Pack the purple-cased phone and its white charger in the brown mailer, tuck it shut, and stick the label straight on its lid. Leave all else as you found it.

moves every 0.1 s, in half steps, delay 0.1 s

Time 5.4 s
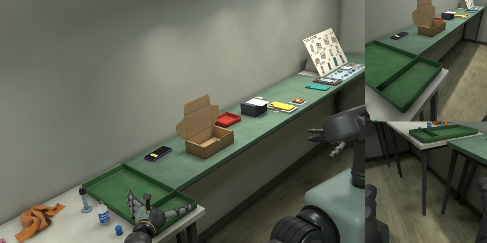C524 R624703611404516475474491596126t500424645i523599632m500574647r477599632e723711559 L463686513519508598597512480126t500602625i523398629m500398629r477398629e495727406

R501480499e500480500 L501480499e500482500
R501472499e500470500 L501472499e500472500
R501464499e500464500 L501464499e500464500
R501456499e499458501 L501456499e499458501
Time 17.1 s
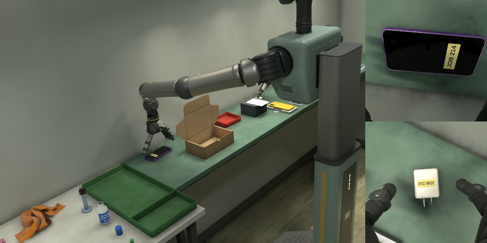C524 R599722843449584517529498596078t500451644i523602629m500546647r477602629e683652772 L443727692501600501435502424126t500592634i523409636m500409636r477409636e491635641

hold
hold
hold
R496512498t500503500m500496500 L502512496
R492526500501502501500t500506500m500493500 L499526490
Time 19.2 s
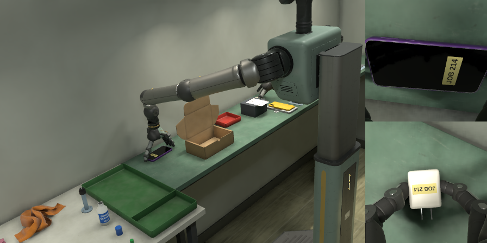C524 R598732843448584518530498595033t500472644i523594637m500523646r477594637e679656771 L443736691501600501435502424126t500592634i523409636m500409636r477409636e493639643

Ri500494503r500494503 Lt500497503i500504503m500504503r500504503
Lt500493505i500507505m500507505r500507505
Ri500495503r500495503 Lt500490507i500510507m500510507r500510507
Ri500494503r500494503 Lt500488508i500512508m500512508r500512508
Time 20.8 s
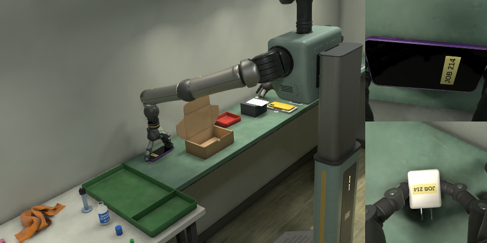C524 R598732843448584519530497595033t500472644i523578645m500523646r477581644e679656771 L443736691501600501435502424126t500583641i523419643m500419643r477419643e493639644

hold
hold
hold
R500494497 L503498497
R500484497e493482504 L503488497e504488510
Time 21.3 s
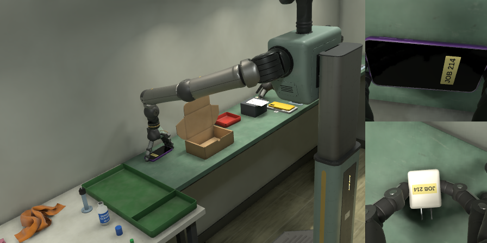C524 R598732843449584519530497595033t500472644i523578645m500523646r477581644e679656771 L443736691501600501435502424126t500583641i523419643m500419643r477419643e493639643

R500468497e493466504 L503472497e504472510
R501452499e493458504 L504454496e503460506
R503442494e494456503 L504442493e499454501
R502446496e494456503 L503444494e500454506
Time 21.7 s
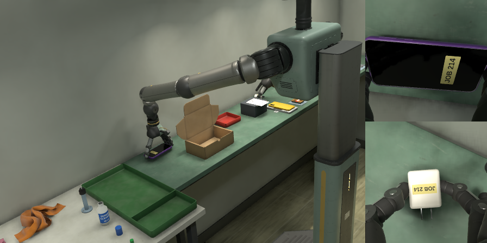C524 R598724843449584518530497595033t500472644i523578645m500523646r477579645e680647771 L443729691501600501435502424126t500583641i523419643m500419643r477419643e492631642

R500458497e489460502 L503456497e504460513
R500460497e489462502 L504460499e505460514
R500456497e491460503 L503456500e504458513
R500458497e491460503 L501456499e504460513
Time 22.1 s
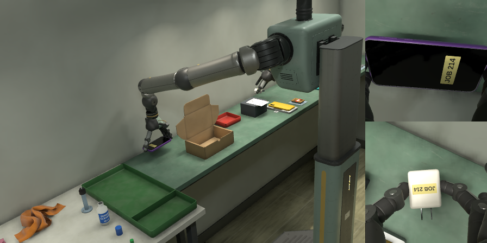C524 R598715843448584518530498595033t500472644i523578645m500523646r477579645e680638771 L443719691501600501435502424126t500583641i523419643m500419643r477419643e492621642

R502458496e489462502 L504458496e504462510
R502456496e489460502 L504458496e504460510
R502464496e489460502 L504462496e507462516
R501476499e486470502 L503474497e508472520
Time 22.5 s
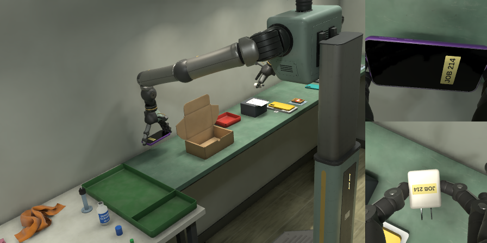C524 R598706843448584518530498595033t500472644i523578645m500523646r477579645e680629771 L443710691501600501435502424126t500583641i523419643m500419643r477419643e492613642

Le509490519
hold
hold
R502496496
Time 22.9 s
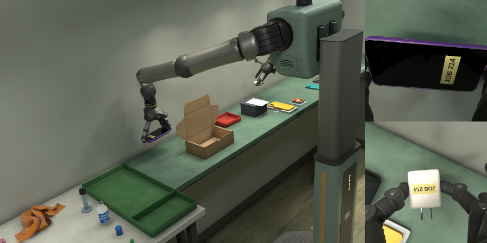C524 R598704843448584518530498595033t500472644i523578645m500523646r477579645e679628771 L443709691501600501435502424126t500583641i523419643m500419643r477419643e493612643

hold
Lt500483507m500510504r500510504 B499502500
B497511500
B493524501
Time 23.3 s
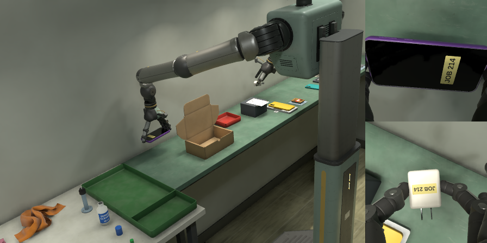C524 R598705843448584518530498595033t500472644i523578645m500523646r477579645e679628770 L443709690501600501435502424126t500583641i523419643m500419643r477419643e492612641

B488537501
B485548502
B483555502
B482556502
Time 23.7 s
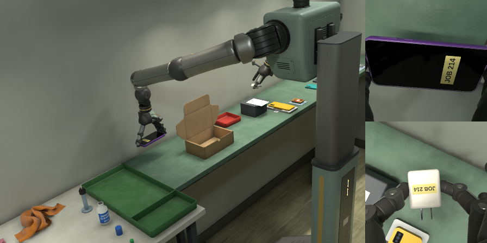C524 R588704826448584518529498596033t500472644i523578645m500523646r477579645e669628752 L434709674501600501435502424126t500583641i523420643m500419643r477419643e482612622

B482554501
B484550501
B487541501
B491529501
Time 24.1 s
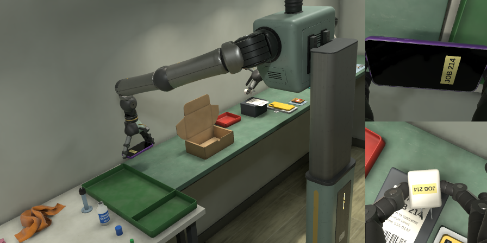C524 R575704804448584518529497596033t500472644i523578645m500523646r477579645e657628732 L422709651502600502435502424126t500583641i523420643m500420643r477419643e472612603

B495515501
hold
Ri500499500m500461481r500499500 L510494505
hold
